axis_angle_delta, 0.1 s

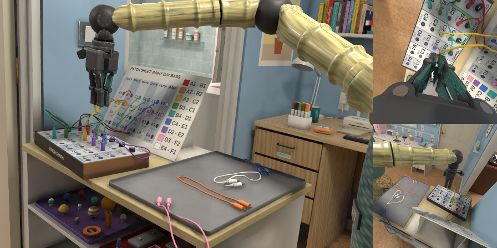R 866 -403 1010, 5 -1 -100, -39 -92 -1, 6. Base. Camera 322 597 1217, 26 -94 -23, -96 -28 8

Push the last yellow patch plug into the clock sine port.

position: -0.7 -1.3 -0.1; rotation: 0.04 0.06 -1.00 0.8; gripper: 0.0
base: -0.1 0.0 0.4
